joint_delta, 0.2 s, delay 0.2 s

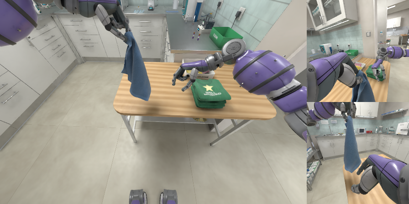R joints 83 47 -52 85 112 -71 -15, 510 -119 990, -39 42 -82, 63 77 9, 21, tips 15 22 125, 15 72 126, 7 43 74, -10 40 66. L joints 115 49 -70 87 123 -60 -4, 550 92 1177, -17 -52 -84, -69 67 -27, 0, tips 17 -40 123, 16 -56 124, 6 -45 63, -10 -43 56. Torso joints 435. Base. Head 0 52. Camera 160 0 1311, 62 0 -78, 0 -100 0

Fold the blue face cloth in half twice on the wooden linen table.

R501500500501500500501499t500501500i500499500m500500500r500500500 L506432518389565354358500t500485494i502514495m500500500r500500500 B500500500
